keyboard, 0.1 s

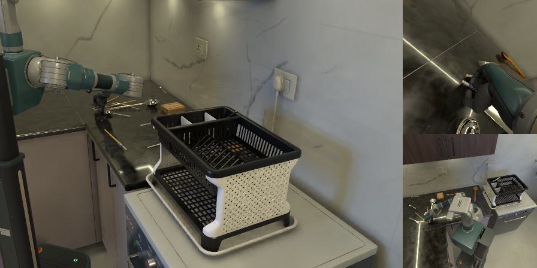R -533 765 1963, -5 100 6, -60 -8 80, 6, tips 18 32 106, 18 63 108, 6 44 74, -10 40 66, -21 39 60. Base. Camera 761, 2 41 91, 100 -4 0

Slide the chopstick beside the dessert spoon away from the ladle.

> x1 thumb 0 3 0 index 0 -3 1
